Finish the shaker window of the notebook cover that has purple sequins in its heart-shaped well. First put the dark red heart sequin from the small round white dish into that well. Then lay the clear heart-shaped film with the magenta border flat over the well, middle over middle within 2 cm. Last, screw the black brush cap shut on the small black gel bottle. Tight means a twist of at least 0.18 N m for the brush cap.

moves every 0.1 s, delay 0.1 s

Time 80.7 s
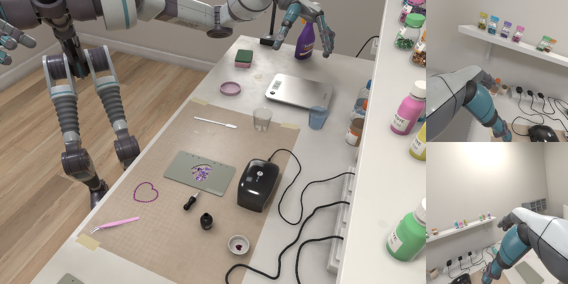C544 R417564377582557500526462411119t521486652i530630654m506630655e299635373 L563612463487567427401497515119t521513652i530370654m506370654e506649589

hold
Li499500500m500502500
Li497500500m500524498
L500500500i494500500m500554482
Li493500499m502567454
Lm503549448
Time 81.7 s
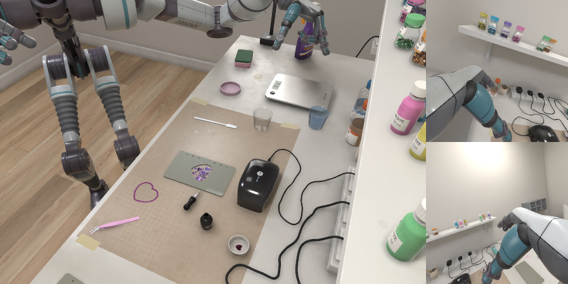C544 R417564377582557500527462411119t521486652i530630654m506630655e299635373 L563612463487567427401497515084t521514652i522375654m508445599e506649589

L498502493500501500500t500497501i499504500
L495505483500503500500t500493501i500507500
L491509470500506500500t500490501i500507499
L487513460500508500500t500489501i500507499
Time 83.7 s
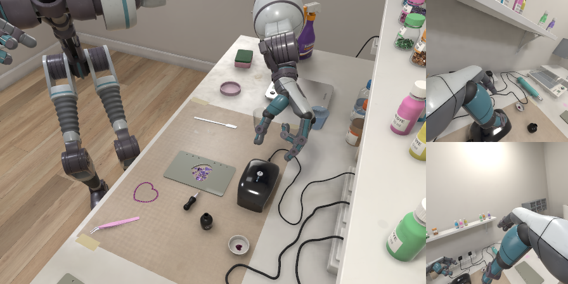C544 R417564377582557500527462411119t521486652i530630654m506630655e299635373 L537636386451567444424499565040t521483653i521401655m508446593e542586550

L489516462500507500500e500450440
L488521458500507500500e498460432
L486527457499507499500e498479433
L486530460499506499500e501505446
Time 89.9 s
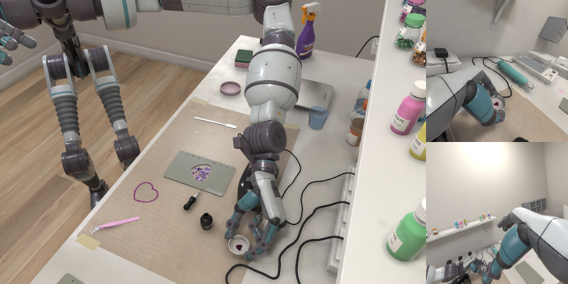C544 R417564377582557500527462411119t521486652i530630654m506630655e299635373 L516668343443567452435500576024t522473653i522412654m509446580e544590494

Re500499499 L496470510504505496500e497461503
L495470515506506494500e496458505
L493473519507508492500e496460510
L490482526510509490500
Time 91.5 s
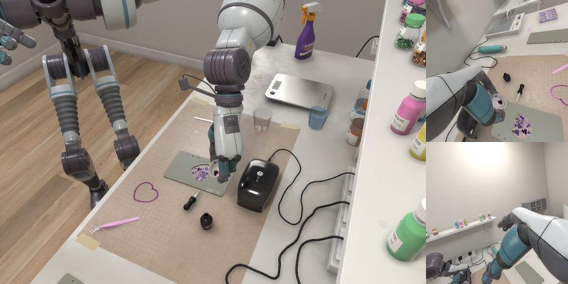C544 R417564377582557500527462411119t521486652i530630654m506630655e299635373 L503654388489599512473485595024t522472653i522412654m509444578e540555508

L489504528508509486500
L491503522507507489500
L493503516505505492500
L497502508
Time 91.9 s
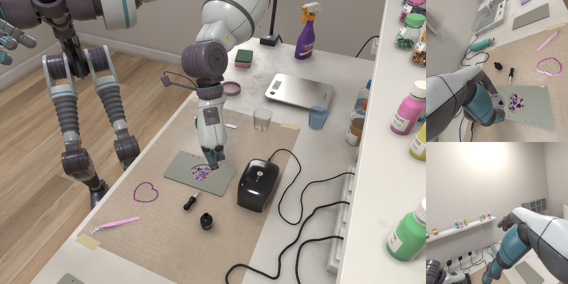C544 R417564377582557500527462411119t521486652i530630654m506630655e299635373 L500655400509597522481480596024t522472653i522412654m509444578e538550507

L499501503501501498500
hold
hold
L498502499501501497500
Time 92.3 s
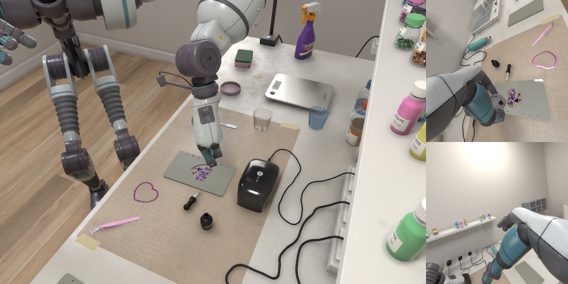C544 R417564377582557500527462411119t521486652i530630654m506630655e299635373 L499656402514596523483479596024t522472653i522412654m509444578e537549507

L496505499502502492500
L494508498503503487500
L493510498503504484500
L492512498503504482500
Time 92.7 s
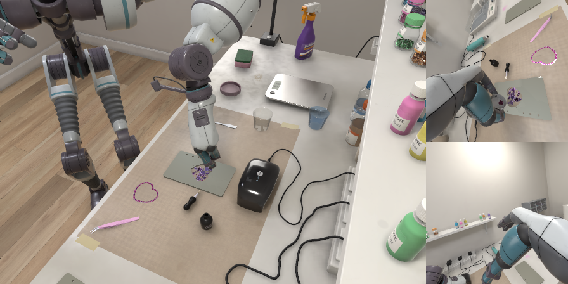C544 R417564377582557500527462411119t521486652i530630654m506630655e299635373 L498658402524594525483479596024t522472653i522412654m509444578e535545500

L492512498503504481500e480489450
L491511498504504480500e483499450
L492509498504505480500e486507454
L492508498503505481500e488511458
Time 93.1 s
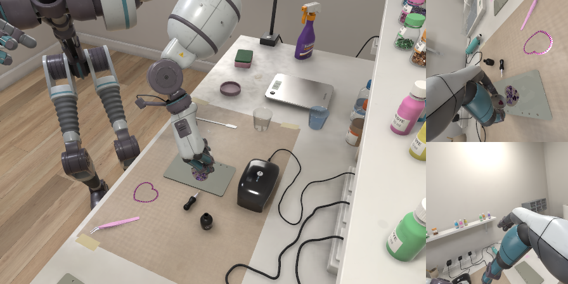C544 R417564377582557500527462411119t521486652i530630654m506630655e299635373 L496662401548583527483479596024t522472653i522412654m509444578e528541481

L492506499503504481500e488515459
L492505499503504482500e488519461
L492505498503504483500e489520464
L495504499503503486500e492519472
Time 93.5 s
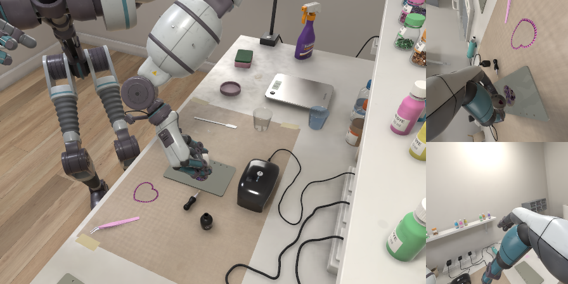C544 R417564377582557500527462411119t521486652i530630654m506630655e299635373 L494664400570567527483479596024t522472653i522412654m509444578e523547465

L496504500502502490500e494514480
L498502500501501495500e497507490
hold
L500499500500500499500
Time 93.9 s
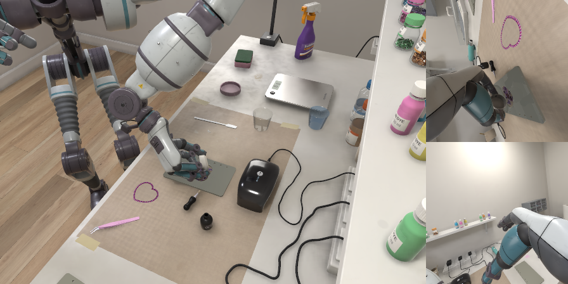C544 R417565377582557500527462411119t521486652i530630654m506630655e299635373 L492665400579555526483479596024t522472653i522412654m509444578e521553456

hold
hold
hold
hold
L502498500499499504500e513508515
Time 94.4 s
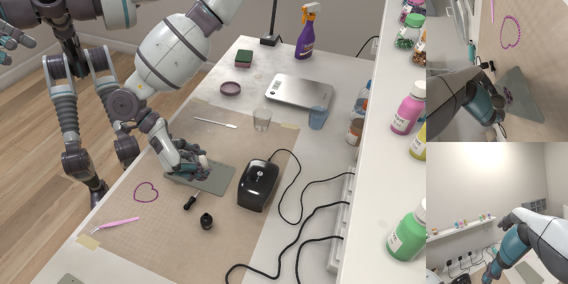C544 R417564377582557500527462411119t521486652i530630654m506630655e299635373 L492664400580555526483479596024t522472653i522412654m509444578e520553456

L504496501499498509500e525516531
L507494502498497514500e529513543
L508492502497496517500e527506548
L508490502496496519500
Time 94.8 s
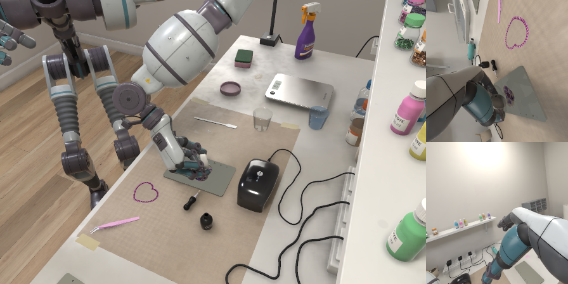C544 R417564377582557500527462411119t521486652i530630654m506630655e299635373 L493663400573563527483478596024t522472653i522412654m509444578e528557466

L508490502496496520500
L509491503496496520500e518503551
L510491502496495520500
L509491502496495520500
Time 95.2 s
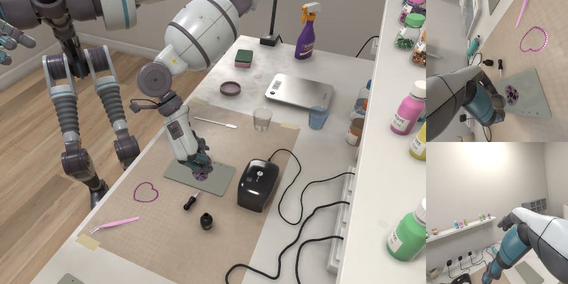C544 R417564377582557500527462411119t521486652i530630654m506630655e299635373 L496660401552581527483479596024t522472653i522412654m509444578e537559486

L509492502496495520500
L510492501496495520500
L510493498496495520500
L511494488494494519500
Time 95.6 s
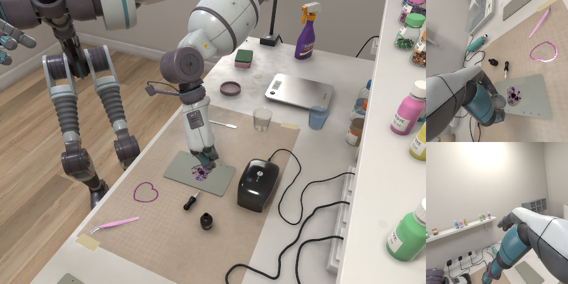C544 R417564377582557500527462411119t521486652i530630654m506630655e299635373 L498657402525593525482479596024t522472653i522412654m509444578e542564504

L512494478493492517500
L513495471492490516500
L513495468492489516500
L513496467492489516500e502510498
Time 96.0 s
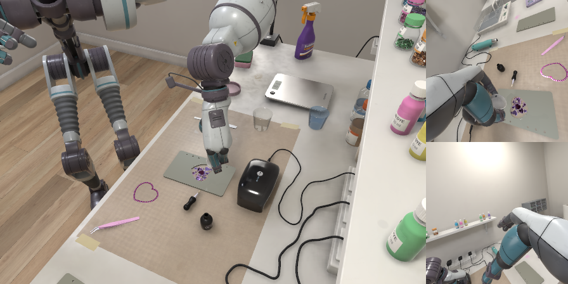C544 R417564377582557500527462411119t521486652i530630654m506630655e299635373 L502655394499598518477482596024t522472653i522412654m509444578e544568511

L513496467491489516500
L513497467491489515500
L514498467490489515500
L513499467489490514500
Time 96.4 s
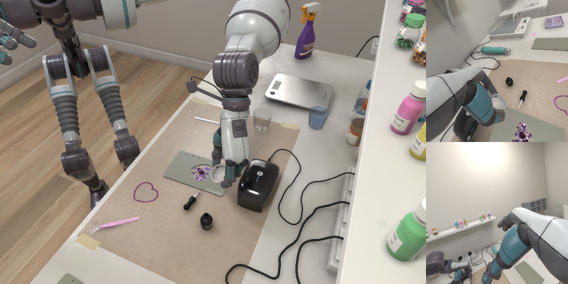C544 R417564377582557500527462411119t521486652i530630654m506630655e299635373 L506653380475597505466486593024t522472653i522412654m509444578e544571510

L512501467489489514500
L512502467488489514500
L512503467487489513500e501514491
L512504467487490512500e501516490
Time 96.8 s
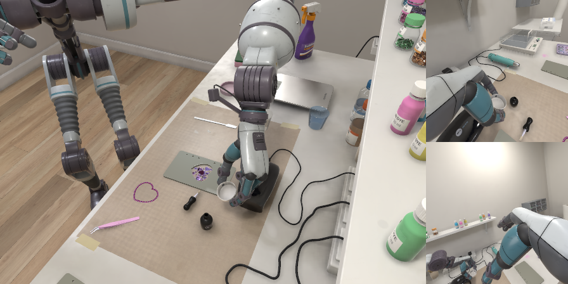C544 R417564377582557500527462411119t521486652i530630654m506630655e299635373 L510652365457589487455492589024t522472653i522412654m509444578e544574506

L511506467487490512500
L511512467486489512500
L510520469487489512500
L506530477491491509500
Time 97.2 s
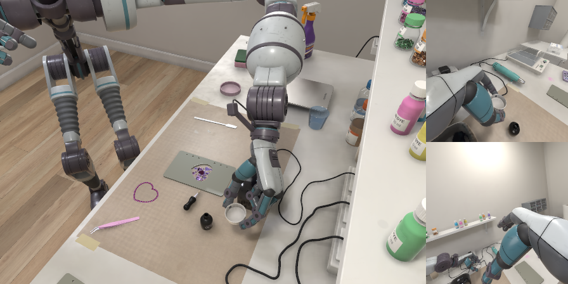C544 R417564377582557500527462411119t521486652i530630654m506630655e299635373 L515654351446577465443498582024t522472653i522412654m509444578e544580501

L504536485494493506500
L502531492
L501522497498498501500
L500513498
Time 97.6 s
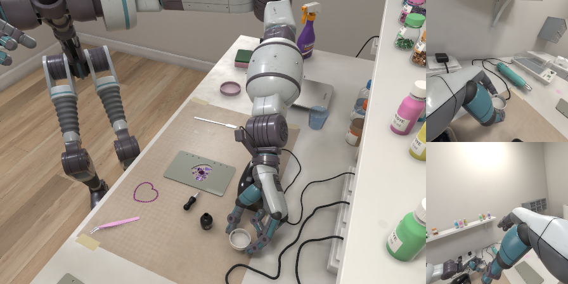C544 R417565377582557500527462411119t521486652i530630654m506630655e299635372 L516666343443568453436499577024t522472653i522412654m509444578e544590496

L500512500
hold
hold
L499500500
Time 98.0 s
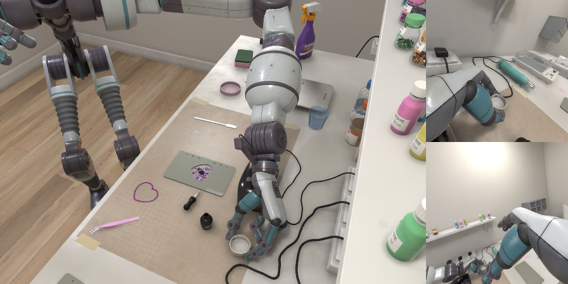C544 R417564377582557500527462411119t521486652i530630654m506630655e299635373 L517670343443567452436500577024t522472653i522412654m509444578e544594495

hold
Lt501492499i501509499
Lt500497500i500503500
Lt500501500i500499500
hold
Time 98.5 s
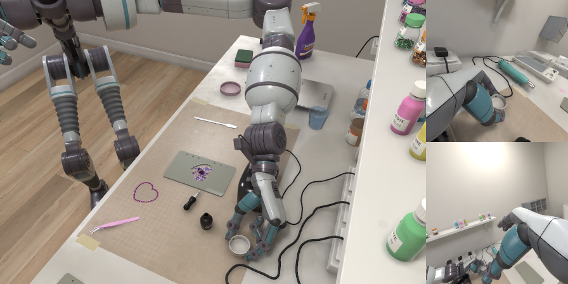C544 R417564377582557500527462411119t521486652i530630654m506630655e299635373 L516670343443567452436500576025t522473653i522412655m509444578e544595496

Lt500501500i500499500
Li500499500
Lt500503500i500497500
Lt500507500i500492500m500501504
Lt499511500i499489500m500502508
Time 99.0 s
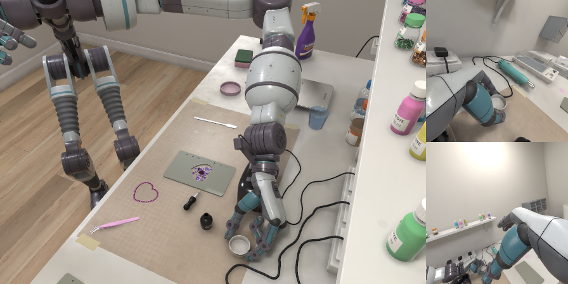C544 R417564377582557500527462411119t521486652i530630654m506630655e299635373 L516670343443567452436500576029t522476653i522408655m509444579e544595496

Lm500502509
Lm500501509
Li500499500m500500506
Lt499502500m500499504
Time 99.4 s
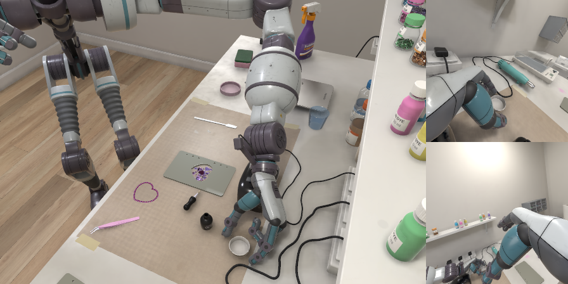C544 R417564377582557500527462411119t521486652i530630654m506630655e299635373 L516670343443567452436500576042t522485653i521399655m509446589e544594495

Lm500499502
L500499500
L501490501m500500501
L502478501t500499500
L504466503
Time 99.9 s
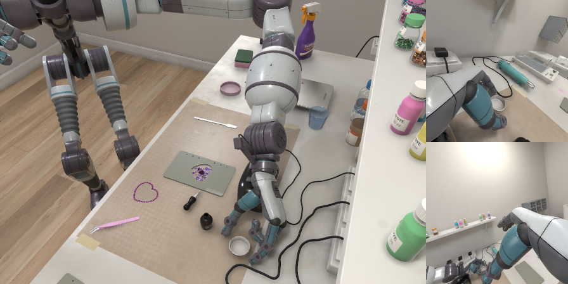C544 R417565377582557500527462411119t521486652i530630654m506630655e299635373 L516669343443567452436500576044t521487653i521399655m509445592e544594496

L505462505500500500500
L505467505
L504476504
L503488502
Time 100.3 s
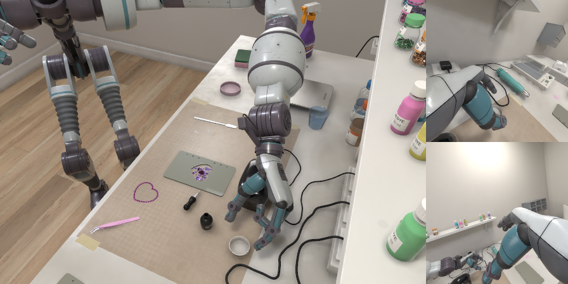C544 R417564377582557500527462411119t521486652i530630654m506630655e299635373 L518655344443567452435500576044t521486653i521399655m509446593e544584499

L501495501
hold
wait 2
Lt500502501i500496501
Lt500511501i500487501
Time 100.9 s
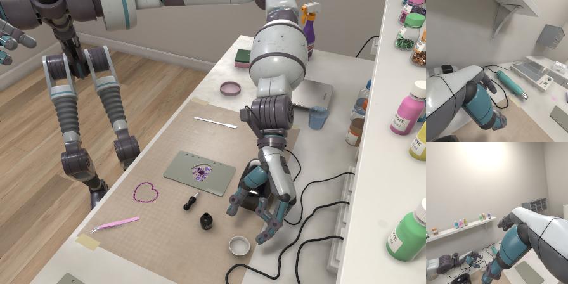C544 R417564377582557500527462411119t521486652i530630654m506630655e299635373 L519652345443567452435500576044t521486653i521399655m509446593e544582500

Lt500520500i500482500
Lt501522498i501477497
Lt500518498
Lt500510498i500491498
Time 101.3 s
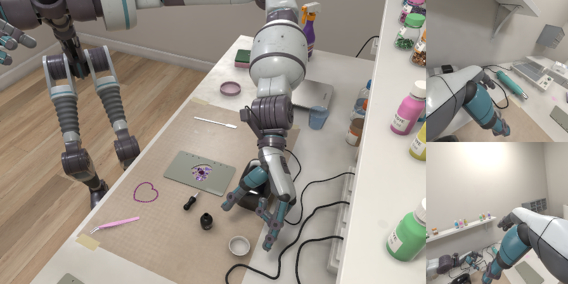C544 R417564377582557500527462411119t521486652i530630654m506630655e299635373 L519652345443567452435500576076t521507653i522376654m509446593e544582500

hold
hold
L491500505502497500500t500493502i500502501
L482499510505493499500t500490502i500505502
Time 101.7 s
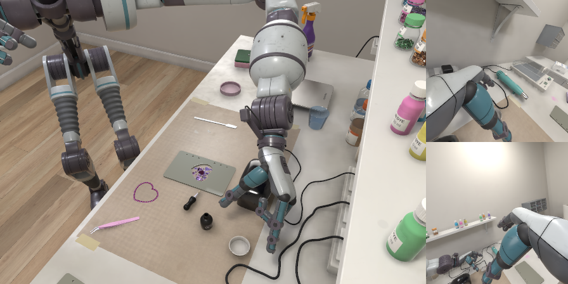C544 R417564377582557500527462411119t521486652i530630654m506630655e299635373 L519652345443567452435500576085t521513652i521371653m509446593e544582500

L473498515507489497500t500487501i500508502
L468495517508486496500t500488500i500510501
L465496518509485496500t500490500i500509500
L463496518509485497500t500491500i500507499
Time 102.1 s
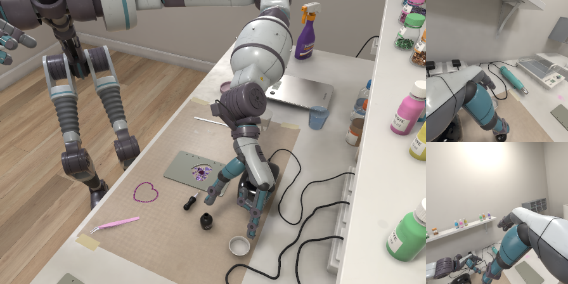C544 R417564377582557500527462411119t521486652i530630654m506630655e299635373 L508651351454574450423495564064t521498653i521382656m509446593e545585504

L463497519510485497500t500491499i500507499
L463497519510485496500t501491495i500509500
L463497519511485496500t501491490i500510496e493490469
L462498519511485496500t500496495i501511491e492488465
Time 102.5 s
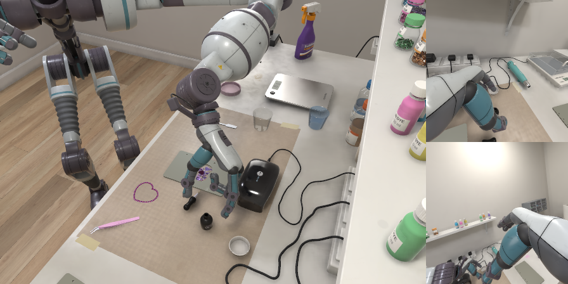C544 R417564377582557500527462411119t521486652i530630654m506630655e299635373 L494650359468581451411492545047t522486651i522392655m509446593e544582498

L462498519511486497500i500504495
L462498518511486496500t500499498i500503494
L463498518511485496500t501495496i500501501m500500499
L462498518511485496500t500499497i500501498m499500500
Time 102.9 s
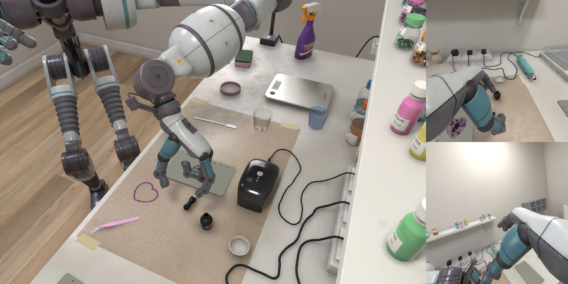C544 R417564377582557500527462411119t521486652i530630654m506630655e299635373 L480649367481588457403492525039t522483646i522401647m509446593e540577483

L460502520512485497500i500500498e476489448
L458506522511486497500t500502500m500500501
L457512522510487497500
L459516521509489497500
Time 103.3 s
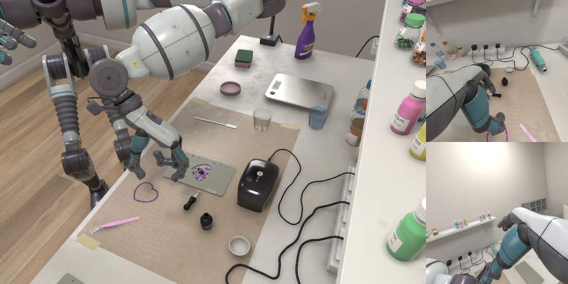C544 R417564377582557500527462411119t521486652i530630654m506630655e299635373 L465650376493594466400494503038t522482644i522402645m508446593e531572464

L467516517508492498500
L476512513506494498500
L487507508e489504484
Le495504493
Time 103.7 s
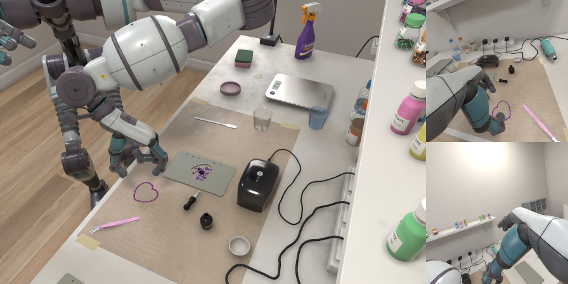C544 R417564377582557500527462411119t521486652i530630654m506630655e299635373 L453655383500596473400497492038t522482643i522402645m509446593e521573448

hold
hold
L501507496
L503517494501500501500
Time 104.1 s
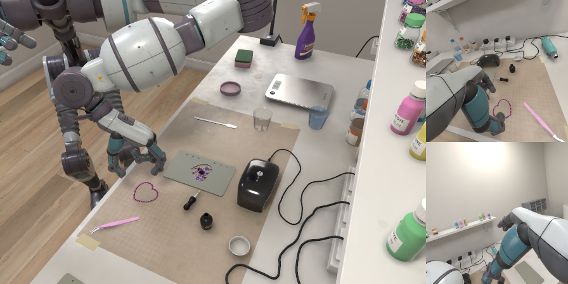C544 R417564377582557500527462411119t521486652i530630654m506630655e299635372 L453656383500596474400497491038t522482643i522402645m509446593e520574447

L505525493
L505527493
L503524495500501500500e499516496
L501518498
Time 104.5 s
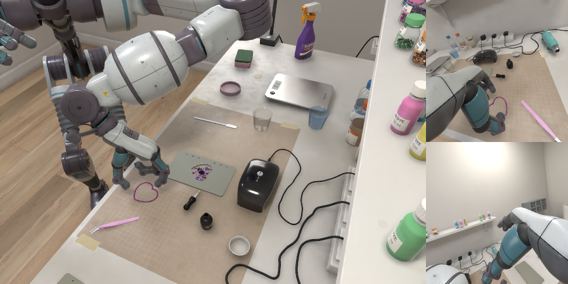C544 R417565377582557500527462411119t521486652i530630654m506630655e299635372 L455666380499597475400497491038t522482643i522402645m509446593e520578445

L500509499
L500503500
hold
hold
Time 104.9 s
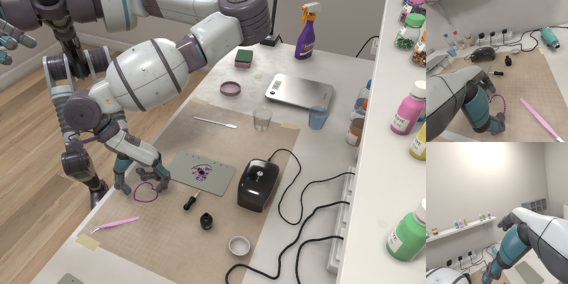C544 R417564377582557500527462411119t521486652i530630654m506630655e299635372 L455669380499597475400497492038t522482643i522402645m509446593e520581445

hold
L500502500
L500504500499499500500
L500505500
L500504499
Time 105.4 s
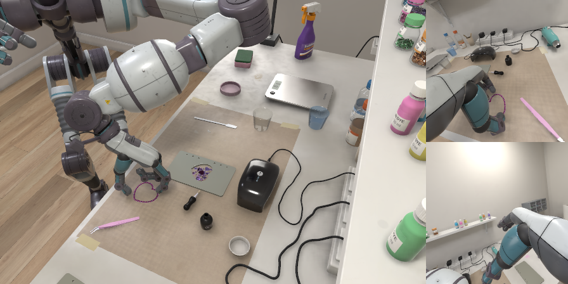C544 R417564377582557500527462411119t521486652i530630654m506630655e299635372 L455670380499597474400497491038t522482643i522402645m509446593e520581445

L501504499
L500505500
L500505500
L500505500
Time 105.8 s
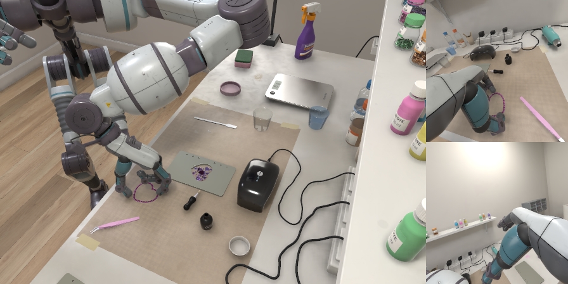C544 R417564377582557500527462411119t521486652i530630654m506630655e299635372 L455672380499597474400497491038t522482643i522402645m509446593e520582444

L500500500
hold
hold
hold
hold
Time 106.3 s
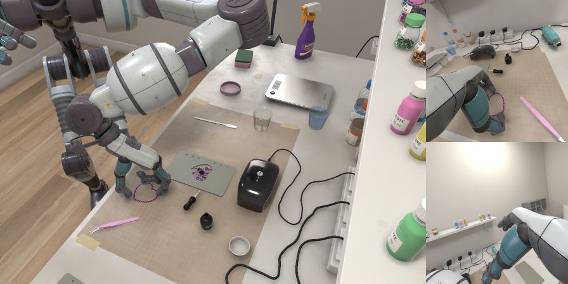C544 R417564377582557500527462411119t521486652i530630654m506630655e299635372 L455672380499597474400497491038t522482643i522402644m509446593e519582444

hold
L501503500
L500506500
L500509500i500500501
L500511500
L500512500
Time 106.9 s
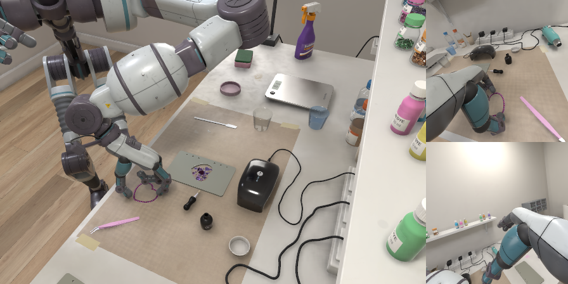C544 R417564377582557500527462411119t521486652i530630654m506630655e299635372 L455672380500596473400497491038t523482643i522402644m509446593e519583444

hold
hold
Lt501497494i501504494
Lt500496497i500502500
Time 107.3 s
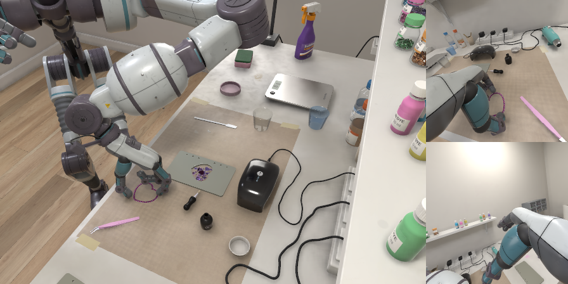C544 R417564377582557500527462411119t521486652i530630654m506630655e299635372 L455672380500596473400498491038t523482643i523402644m509446593e519583444

Lt499496499i500505499m500500497
Lt499495500i500505500m500501496
hold
Lm500500496
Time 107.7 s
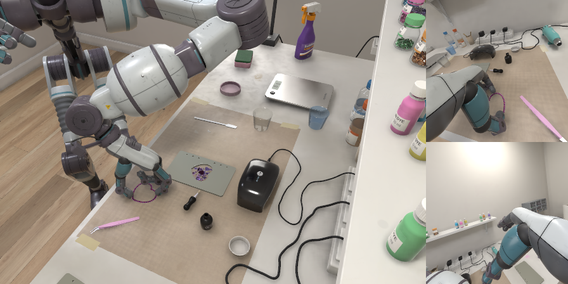C544 R417564377582557500527462411119t521486652i530630654m506630655e299635372 L455673380500596473400497491035t524480640i523405641m509446590e519583443

Lm500500496
hold
Lm500500496
hold
